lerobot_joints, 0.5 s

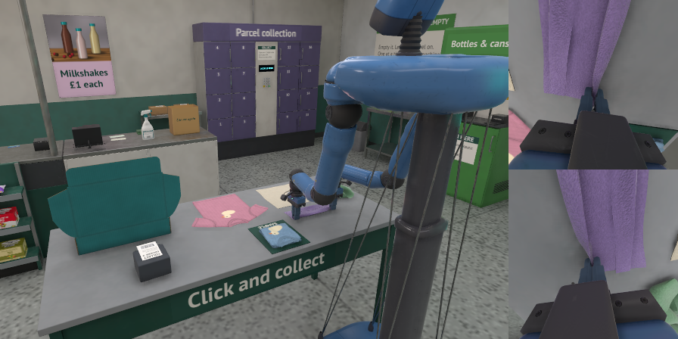R joints -10 10 79 0 -90 -79, 489 -142 15, 0 0 -100, 100 -2 0, 4. L joints -16 13 76 0 -89 -75, 494 96 15, 0 0 -100, -100 2 0, 9. Torso joints 785. Base. Camera -767 999 830, 83 -44 -34, -47 -88 -1
{"right_j1.pos": -10.2, "right_j2.pos": 10.2, "right_j3.pos": 79.2, "right_j4.pos": 0.0, "right_j5.pos": -89.6, "right_j6.pos": -78.8, "right_grip.pos": 4, "left_j1.pos": -16.0, "left_j2.pos": 12.5, "left_j3.pos": 76.1, "left_j4.pos": 0.2, "left_j5.pos": -88.6, "left_j6.pos": -75.2, "left_grip.pos": 9, "t1.pos": 784.8, "forward.pos": 0.0, "left.pos": 0.0, "turn_left.pos": 0.0}

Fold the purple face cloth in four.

{"right_j1.pos": -10.3, "right_j2.pos": 9.6, "right_j3.pos": 85.3, "right_j4.pos": -0.2, "right_j5.pos": -94.3, "right_j6.pos": -78.2, "right_grip.pos": 1, "left_j1.pos": -15.9, "left_j2.pos": 12.3, "left_j3.pos": 81.7, "left_j4.pos": 0.0, "left_j5.pos": -93.4, "left_j6.pos": -75.7, "left_grip.pos": 4, "t1.pos": 784.8, "forward.pos": 0.0, "left.pos": 0.0, "turn_left.pos": 0.0}
